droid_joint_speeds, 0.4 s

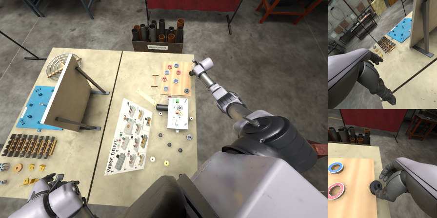R joints 13 35 59 18 -50 71, 489 -630 44, 26 26 -93, 28 -94 -18, 33, tips 15 23 124, 23 71 125, 5 71 125, -11 41 66, -27 38 60. L joints -3 29 140 3 -109 49, 380 393 288, 0 0 -100, -78 -63 0, 96, tips 15 12 123, 26 -105 124, 5 -106 125, -16 -106 122, -40 -102 103. Torso joints 637. Base. Camera 199 -34 842, 24 -21 -95, -66 -75 0

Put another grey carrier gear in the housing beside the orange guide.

[0.07, -0.06, -0.16, -0.01, 0.12, -0.05, 0.66, 0.000, 0.000, 0.000, 0.000, 0.000, 0.000, 0.000, 0.000, 0.000, 0.000, 0.000, 0.000, 0.000, 0.000, 0.000, 0.00, 0.00, 0.00, 0.00, 0.00, 0.00, 0.00, 0.000, 0.000, 0.000, 0.000, 0.000, 0.000, 0.000, 0.000, 0.000, 0.000, 0.000, 0.000, 0.000, 0.000, 0.000, 0.000, 0.000, 0.000, 0.000]
